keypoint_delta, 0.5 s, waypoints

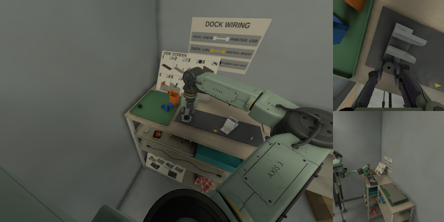R 115 460 453, 0 100 -1, 100 0 -4, 25. Base. Head 23 42. Camera 1345, 0 68 74, 100 0 0

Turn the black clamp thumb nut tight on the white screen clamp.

R500499502531501534471500464 B500500500
